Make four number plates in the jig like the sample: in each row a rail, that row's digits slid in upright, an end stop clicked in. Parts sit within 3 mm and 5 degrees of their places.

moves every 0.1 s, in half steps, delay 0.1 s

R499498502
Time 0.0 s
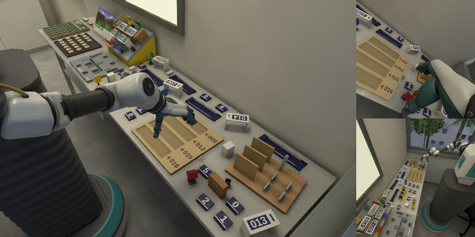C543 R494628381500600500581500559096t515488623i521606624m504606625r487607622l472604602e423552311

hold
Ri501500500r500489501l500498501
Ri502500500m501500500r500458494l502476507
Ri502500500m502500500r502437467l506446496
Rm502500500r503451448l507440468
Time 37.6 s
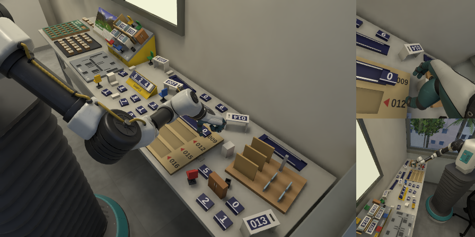C543 R530666411502600501595497532057t515511624i523583626m506583625r490540566l478539559e461593338

R498504488500508500500
R497498499500502500500
hold
hold
B499499502
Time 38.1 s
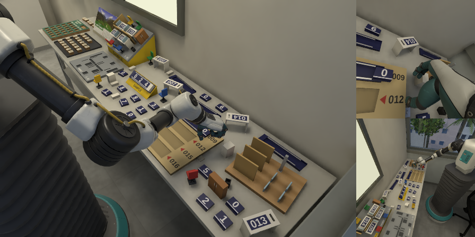C543 R530668407502600501597498524057t515511624i523583626m506583625r490540566l478539559e461593337

B496497507
B492495515
B487492523
B483488530
B479485536
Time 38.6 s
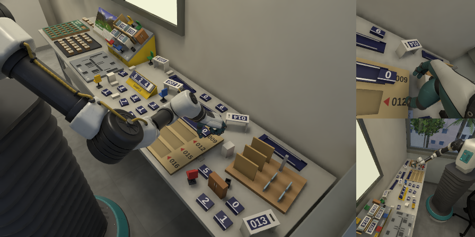C543 R529668411502600501596498528057t515511624i523583626m506583625r490540566l478539559e463593338

B475483543
B472481550
B470478555
B468476559
B466475562
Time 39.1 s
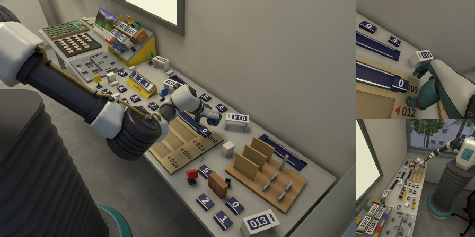C543 R527668424502600501590498544057t515511624i523583626m506583625r490540566l478539559e474593341

B465474564
B463473567
B463473567
B463473567
B464474565
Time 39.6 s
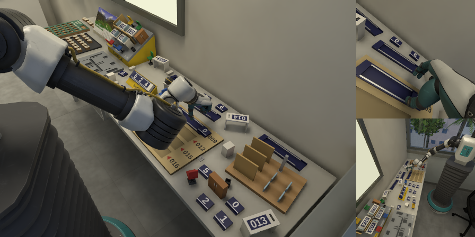C543 R520668442501600502577498564057t515511624i523583626m506583625r490540566l478539559e489593349

B465475563
B467476560
B469477557
B472479552
B474481547
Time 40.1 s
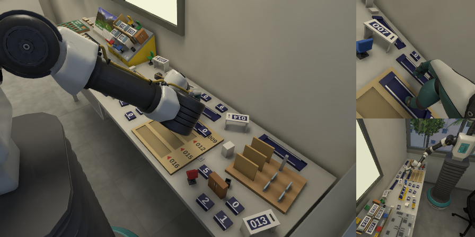C543 R509668457501600502559498580057t515511624i523583626m506583625r490540566l478539559e500593359

B477484540
B481487534
B485490527
B490493519
B494496511
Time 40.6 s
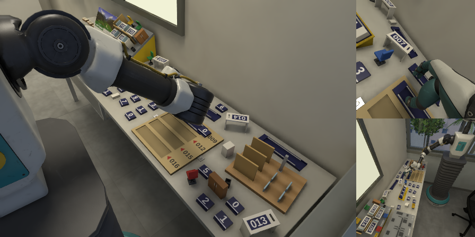C543 R500668465500600502547498588057t515511624i523583626m506583625r490540566l478539559e506593367

hold
hold
hold
hold
hold
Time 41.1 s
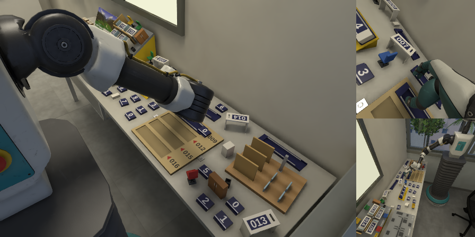C543 R499668466501600502545498589057t515511624i523583626m506583625r490540566l478539559e507593368

R519496501500508500500
R540496502500516500500
R560498505500522500500
R572498508497526501500
R578498508497530501500
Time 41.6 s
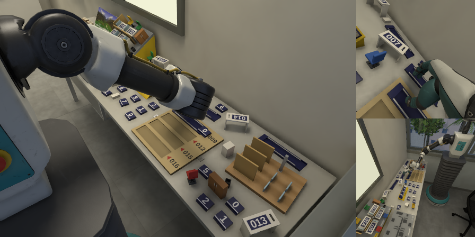C543 R507668467500600502554498584057t515511624i523583626m506583625r490540566l478539559e507591370

R581502507498530499500
R574512507498528499500
R564522505500524500500
R540532502500518500500
R520534499
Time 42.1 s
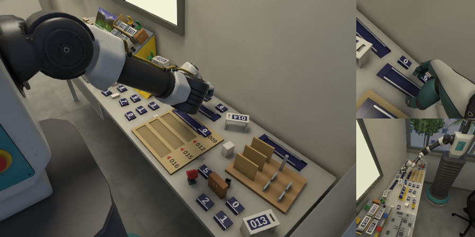C543 R527671469499600500574501568057t515511624i523583626m506583625r490540566l478539559e503592376

R503520499501502498500
hold
hold
R499496497
hold
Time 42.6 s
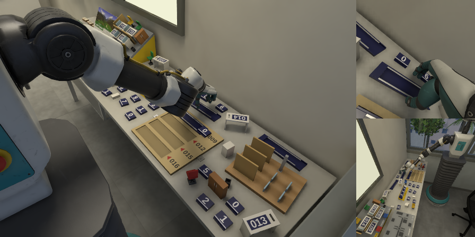C543 R530677469500600500576500565057t515511624i523583626m506583625r490540566l478539559e497596379

hold
hold
hold
R497494497
hold
hold
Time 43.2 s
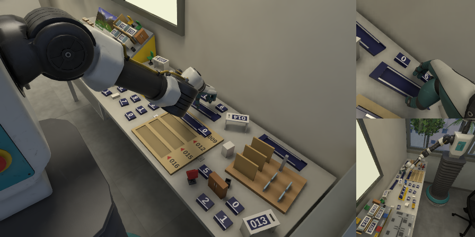C543 R530677469500600500576500565057t515511624i523583626m506583625r490540566l478539559e497596379

hold
R499504497
R498516499
R498524499
R496526499
R497520497
